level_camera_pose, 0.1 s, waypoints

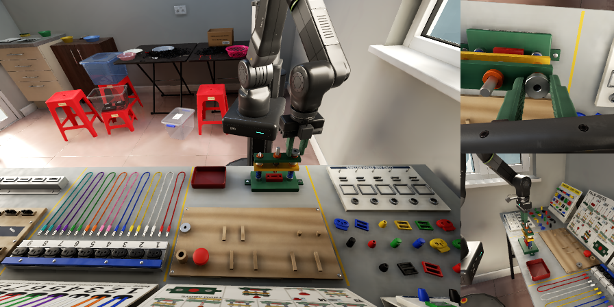R 183 412 489, 0 100 1, 99 0 11, 28. Base. Camera 1318, -3 64 76, 100 5 0
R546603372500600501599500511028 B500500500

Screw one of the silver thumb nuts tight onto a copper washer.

R546603372500600501599500511000
